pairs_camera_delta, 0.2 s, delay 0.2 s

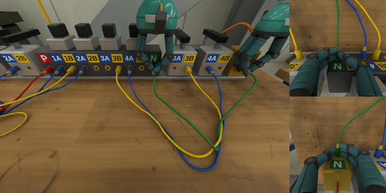R 310 -85 310, 0 75 66, -100 6 -7, 6, tips 0 -12 144, 12 11 146, -12 12 146. L 26 -88 305, 0 73 68, -100 -4 4, 0, tips 0 7 143, 12 -8 145, -12 -10 146. Base. Head 0 43. Camera 203, 0 -73 -68

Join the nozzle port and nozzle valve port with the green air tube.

R: position x=+0 y=-1 z=+2 rotation rx=+0.2 ry=+0.0 rz=+0.1 grip=-6 thumb thumb_x=+0 thumb_y=+3 thumb_z=-1 index index_x=+0 index_y=-2 index_z=-1 middle middle_x=+0 middle_y=-2 middle_z=-1 | L: position x=-1 y=+0 z=+6 rotation rx=-0.3 ry=-0.2 rz=-0.1 thumb thumb_x=+0 thumb_y=+0 thumb_z=+0 index index_x=+0 index_y=+0 index_z=+1 middle middle_x=+0 middle_y=+0 middle_z=+0 | base forward=+0 left=+0 turn_left=+0.0 | head pan=+0.1 tilt=-0.1
